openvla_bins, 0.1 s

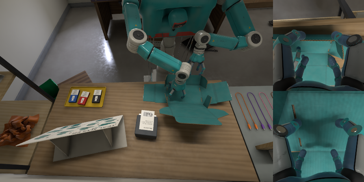R 259 6 881, 7 51 86, 65 63 -43, 90, tips 0 -52 123, 51 0 124, 0 51 123, -52 0 123. L 379 -131 888, 4 80 59, 78 -40 49, 71, tips 0 42 123, 42 0 123, 0 -42 123, -43 0 123. Base. Camera 810, -7 -52 -85

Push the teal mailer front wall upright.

128 131 133 128 128 128 181 128 128 128 128 128 128 128 128 128 128 128 128 128 128 128 128 128 128 145 128 128 128 128 128 128 128 128 128 128 128 128 128 128 128
